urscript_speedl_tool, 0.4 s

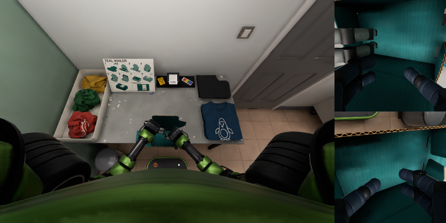R 18 950 228, -43 89 16, -90 -43 -5, 26, tips 0 -22 145, 12 21 147, -12 21 146. L -56 905 260, 42 90 13, -90 39 16, 40, tips 0 29 146, 12 -28 147, -12 -28 147. Base. Head 0 65. Camera 1022, 0 91 43, 100 0 0

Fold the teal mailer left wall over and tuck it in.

speedl(in_tool([0.007, -0.026, 0.065, -0.12, -0.06, 0.00]), a=5) # right
rq_move(201) # right
set_thumb([0.000, 0.000, 0.000]) # right
set_index([0.000, 0.000, 0.000]) # right
set_middle([0.000, 0.000, 0.000]) # right
speedl(in_tool([0.157, 0.220, -0.054, -0.68, -0.09, 0.89]), a=5) # left
rq_move(174) # left
set_thumb([0.000, 0.000, 0.000]) # left
set_index([0.000, 0.000, 0.000]) # left
set_middle([0.000, 0.000, 0.000]) # left
set_base([0.000, 0.000, 0.000])
set_head([0.00, 0.00])
